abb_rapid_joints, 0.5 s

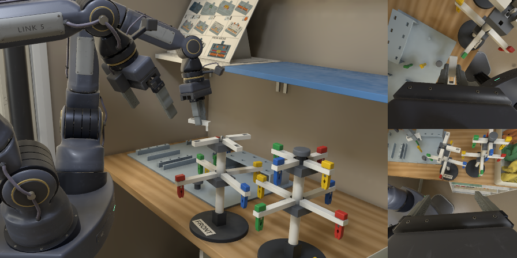R joints -26 -22 2 114 -5 66 -22, 308 -134 405, 38 41 -83, 73 -68 0, 110. L joints -74 24 -91 107 15 61 -53, 415 250 274, 18 -10 -98, -50 -86 0, 17. Torso joints 583. Base. Camera 405 -973 597, -1 96 -28, 100 1 2
T_ROB_R: MoveAbsJ [-26.0,-22.3,1.6,113.7,-5.0,66.3,-22.1], vmax, fine, tool0;
T_ROB_R: g_MoveTo 110.0;
T_ROB_L: MoveAbsJ [-73.6,23.9,-91.3,106.5,15.3,60.6,-52.9], vmax, fine, tool0;
T_ROB_L: g_MoveTo 17.0;
Set_torso [583.5];
Set_base [0.0,0.0,0.0];

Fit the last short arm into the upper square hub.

T_ROB_R: MoveAbsJ [-26.0,-22.3,1.7,113.7,-5.0,66.3,-22.0], vmax, fine, tool0;
T_ROB_L: MoveAbsJ [-66.4,26.6,-70.1,94.3,16.3,70.9,-67.9], vmax, fine, tool0;
T_ROB_L: g_MoveTo 8.5;
Set_base [0.1,-0.1,0.0];
